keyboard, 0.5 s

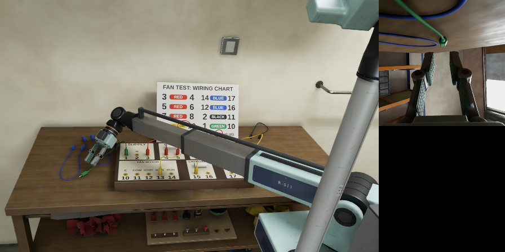R -338 835 1135, -43 59 -69, 85 0 -53, 23. Base. Camera 884, 4 49 87, 100 -9 0

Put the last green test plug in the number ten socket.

> a11 f21 s21
